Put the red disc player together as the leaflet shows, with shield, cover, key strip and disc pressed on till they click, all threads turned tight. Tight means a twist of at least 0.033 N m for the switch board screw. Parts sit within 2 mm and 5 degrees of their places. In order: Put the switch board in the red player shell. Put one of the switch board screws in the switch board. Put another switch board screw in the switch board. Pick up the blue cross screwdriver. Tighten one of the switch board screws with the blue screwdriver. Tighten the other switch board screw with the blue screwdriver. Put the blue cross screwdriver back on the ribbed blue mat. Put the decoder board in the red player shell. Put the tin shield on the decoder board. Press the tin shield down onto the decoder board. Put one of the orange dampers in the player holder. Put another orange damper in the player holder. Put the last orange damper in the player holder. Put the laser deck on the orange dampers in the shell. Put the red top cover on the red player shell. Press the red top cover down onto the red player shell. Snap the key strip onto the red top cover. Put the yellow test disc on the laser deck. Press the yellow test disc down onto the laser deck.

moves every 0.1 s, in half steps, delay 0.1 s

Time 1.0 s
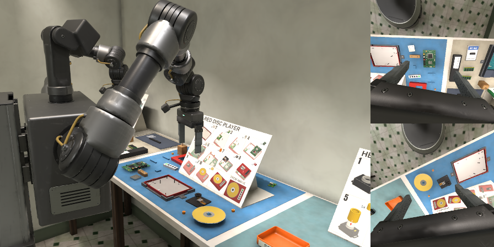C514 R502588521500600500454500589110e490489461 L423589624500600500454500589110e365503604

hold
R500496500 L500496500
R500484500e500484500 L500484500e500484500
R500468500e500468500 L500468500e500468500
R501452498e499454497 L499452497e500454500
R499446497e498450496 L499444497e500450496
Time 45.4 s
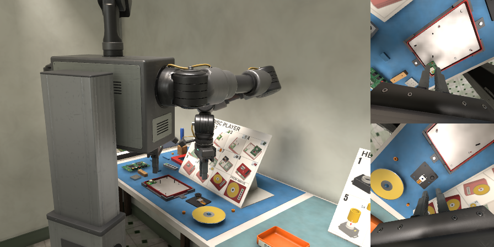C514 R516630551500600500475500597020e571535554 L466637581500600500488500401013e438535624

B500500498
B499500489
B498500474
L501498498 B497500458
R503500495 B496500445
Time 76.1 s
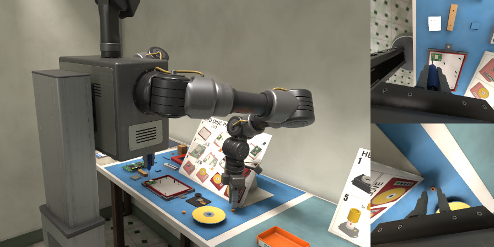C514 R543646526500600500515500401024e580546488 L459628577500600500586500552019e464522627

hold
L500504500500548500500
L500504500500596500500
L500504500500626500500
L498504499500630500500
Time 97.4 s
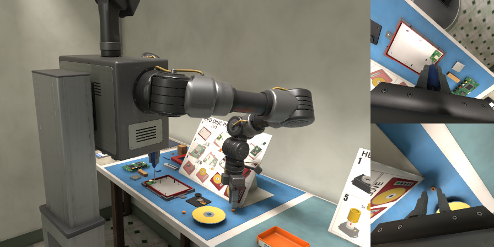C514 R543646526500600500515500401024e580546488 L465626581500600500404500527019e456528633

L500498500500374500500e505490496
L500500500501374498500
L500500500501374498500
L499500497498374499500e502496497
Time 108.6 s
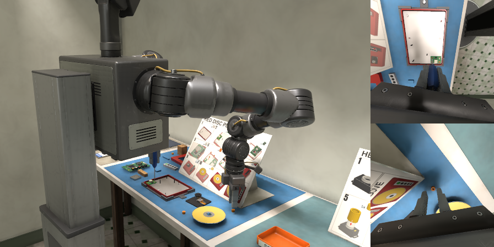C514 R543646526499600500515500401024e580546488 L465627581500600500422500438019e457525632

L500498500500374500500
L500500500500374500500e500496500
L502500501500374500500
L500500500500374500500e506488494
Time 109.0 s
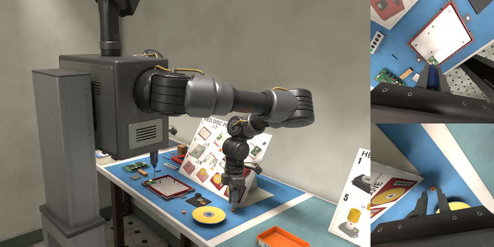C514 R543646526500600500515500401024e580546488 L465627581500600500496500400019e458524632

L500498500500374500500
L500500500500374500500
L500500500500374500500
L500500500500374500500e506492494
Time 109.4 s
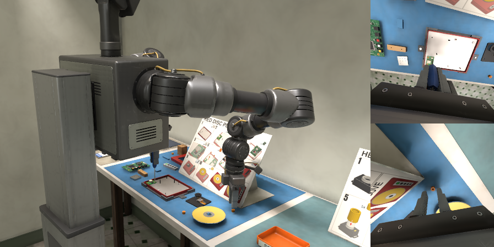C514 R543646526500600500515500401024e580546488 L465627581500600500572500431019e458523631

L499500502500374500500
L500500500500374500500
L498500499500374500500
L498500499500374500500e507490492
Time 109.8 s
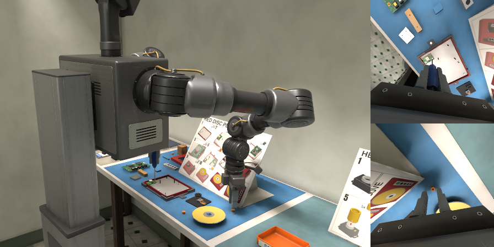C514 R543646526500600500515500401024e579546488 L465627581500600500600500509019e459522631

L497502501500382500500
L500506500500422500500
L500510500500466500500
hold
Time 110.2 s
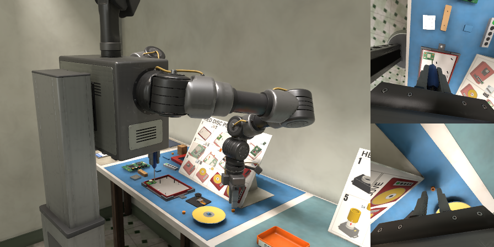C514 R543646526500600500515500401024e580546488 L465628581500600500579500561019e460522630

hold
L500502500500500500500
hold
hold
L500502500500548500500
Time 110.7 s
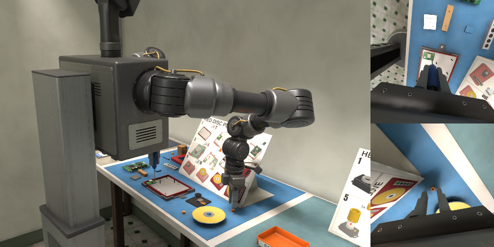C514 R543646526500600500515500401024e580546488 L465628581500600500579500561019e460522630

L500504500500596500500
L500504500500628500500e499506502
L500504500500630500500
L500504500500630500500
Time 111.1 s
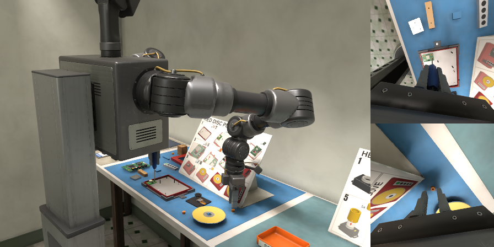C514 R543646526500600500515500401024e580546488 L465628581500600500600500505019e459522630

L500504500500630500500
L500504500500630500500e499506502
L500504500500632500500
L501504498500630500500
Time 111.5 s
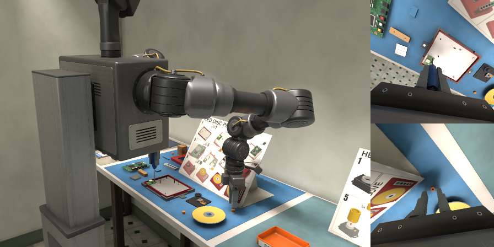C514 R543646526500600500515500401024e580546488 L465628581500600500576500435019e459524631

L501504498500630500500
L500504500499630502500e494510506
L500504500497632501500
L500504500498630499500
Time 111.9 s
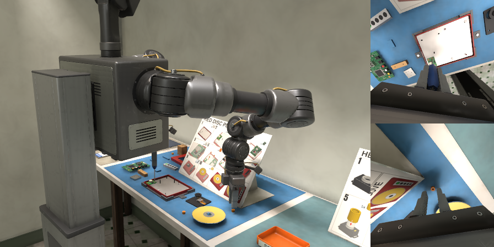C514 R543646526500600500515500401024e580546488 L465628581500600501488500401019e458525631

L498504499498630499500e496508502
L499504497500630500500
L499504497499632502500
L498504499499630502500
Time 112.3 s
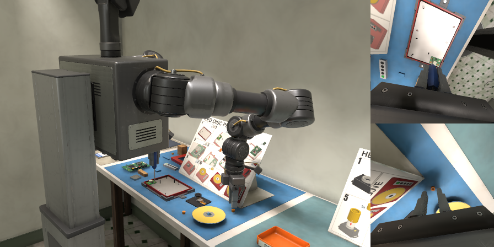C514 R543646526500600500515500401024e580546488 L465628581500600501417501445019e458526632

L498504499497630501500e492508507
L498504499497630501500
L498504499499630502500
L498504499499632502500e495510504
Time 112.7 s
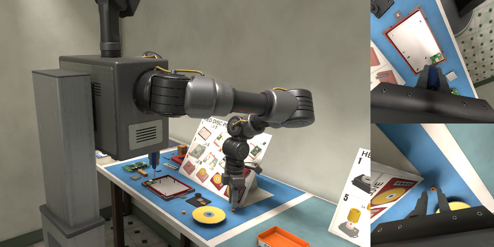C514 R543646526500600500515500401024e580546488 L465628581500600500404500528019e457527632

L498502499499622502500
L498496499500582500500
L498492499
L498490499499500502500
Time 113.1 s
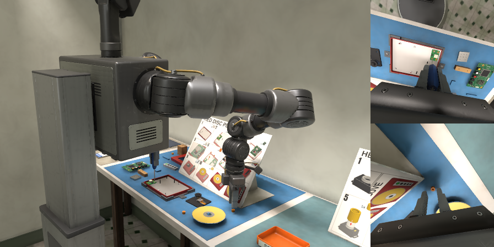C514 R543646526500600500515500401024e580546488 L465628581500600500443500582019e457527633

L500494500499476502500
L500498500500436500500e501494498
L500500500500400500500
L500500500500382500500e505490496
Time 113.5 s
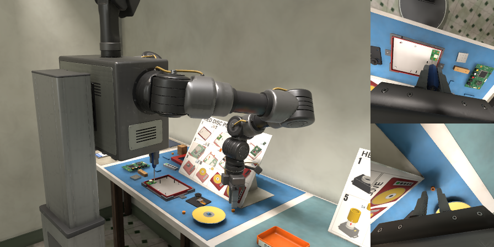C514 R543646526500600500515500401024e580547488 L465627581500600500423500564019e457526633

L501498498500376500500
L501498498501374498500
L500500500500374500500e501494498
L500500500500376500500
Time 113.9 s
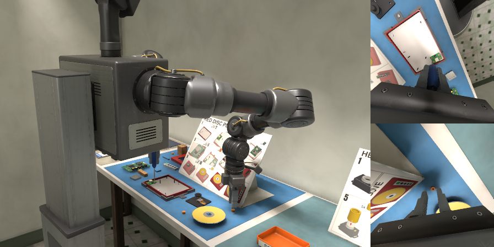C514 R543646526500600500515500401024e580546488 L465627581500600500400500495019e457525632

L500500500500374500500
L498500499500374500500e506494494
L500500500500374500500
L500500500500372500500
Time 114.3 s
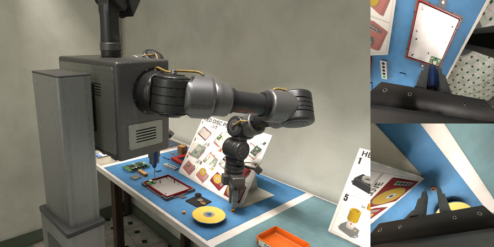C514 R543646526500600500515500401024e580546488 L465627581500600500446500416019e458523631

L500500500500372500500e506490494
L500500500501374498500
L502498501501374498500
L500498500500374500500
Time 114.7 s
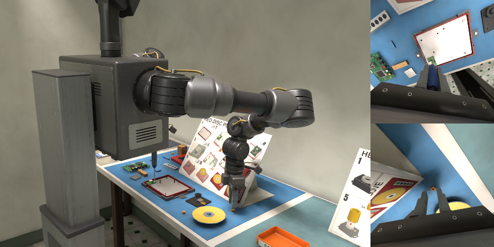C514 R543646526500600500515500401024e580546488 L465627581500600500528500404019e459522631

L499498502500374500500
L499500502500374500500e506490494
L500500500500374500500
L500500500500374500500
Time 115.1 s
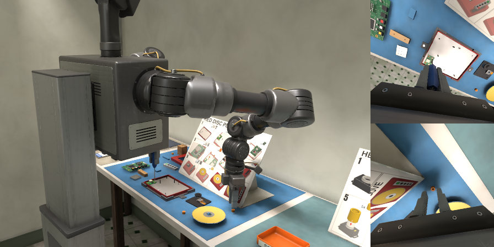C514 R543646526500600500515500401024e580546488 L465627581500600500586500448019e459521630

L498500499500372500500
L498502499500374500500e504496498
L498504499500382500500e492516509
L500506500500422500500
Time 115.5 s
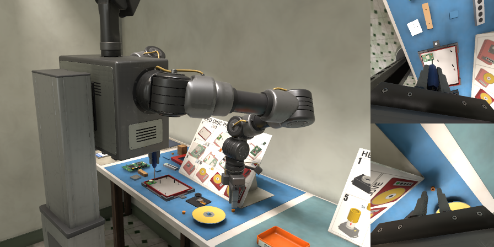C514 R543646526500600500515500401024e580546488 L465627581500600500595500531019e460521630

L500510500
L502508501500494500500
hold
hold
